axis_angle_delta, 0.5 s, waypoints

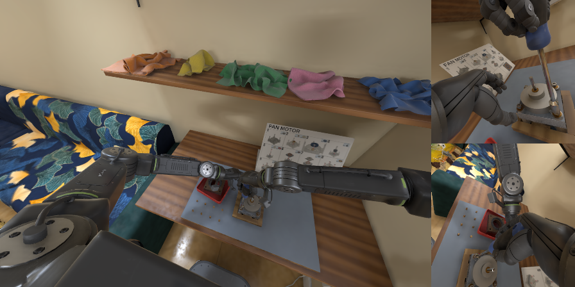R 402 3 243, -7 -3 -100, 46 88 -6, 21, tips 13 21 104, 20 54 105, 5 56 105, -9 36 47, -18 35 43. L 478 30 138, -4 -46 -89, -63 70 -34, 49, tips 13 -8 104, 20 -70 106, 5 -70 105, -8 -34 55, -18 -33 50. Base. Camera 130 28 753, 66 23 -71, 33 -94 0

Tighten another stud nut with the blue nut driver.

right position: 0.4 0.1 0.2; rotation: 0.02 -0.03 -1.00 46.0; gripper: 0.6; thumb: 0.2 1.0 -0.2; index: 0.0 -0.7 -0.2; middle: -0.1 -0.5 -0.2; ring: 0.0 0.0 0.0; little: 0.0 0.0 0.0
left position: 0.0 0.0 0.0; gripper: 5.0; thumb: 0.0 0.0 0.0; index: 0.0 0.0 0.0; middle: 0.0 0.0 0.0; ring: 0.0 0.0 0.0; little: 0.0 0.0 0.0
base: 0.0 0.0 0.0
